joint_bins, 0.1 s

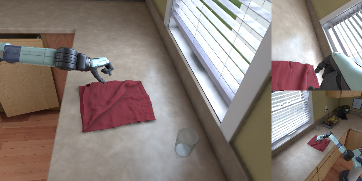R joints 60 -68 82 87 118 68 -88, 179 667 1015, 27 35 -90, -28 92 27, 21, tips 15 21 124, 15 72 125, 6 43 75, -10 40 66, -21 39 60. Camera 807 187 1614, -51 56 -65, 70 72 7

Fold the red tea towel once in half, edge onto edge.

117 130 129 138 127 115 135 58 128 128 128 128 128 128 128 128 128 128 128 128 128 128 128
